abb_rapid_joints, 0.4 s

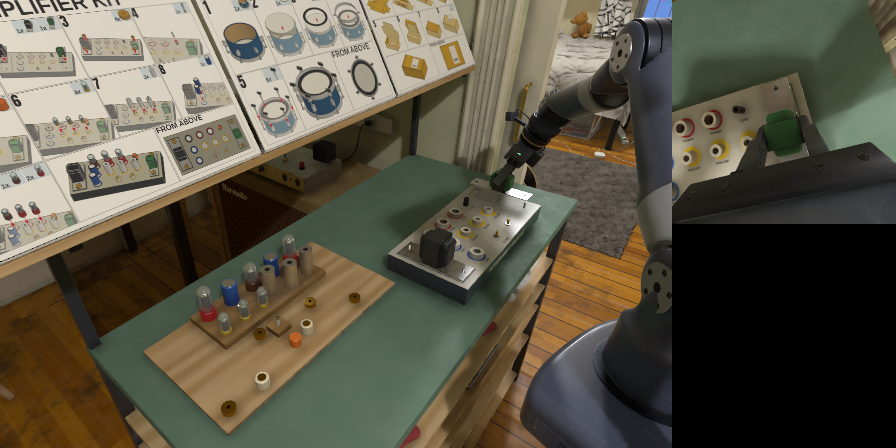R joints 39 56 60 26 52 112, 599 -331 123, 40 12 -91, 28 -96 -1, 44. Torso joints 542. Base. Camera -27 611 647, 71 -46 -54, -56 -83 -2
MoveAbsJ [38.6,56.3,60.1,25.8,52.1,111.6], vmax, fine, tool0;
g_MoveTo 43.9;
Set_torso [541.6];
Set_base [0.0,0.0,0.0];

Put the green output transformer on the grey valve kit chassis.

MoveAbsJ [39.0,56.7,60.4,26.2,51.6,110.7], vmax, fine, tool0;
g_MoveTo 30.9;
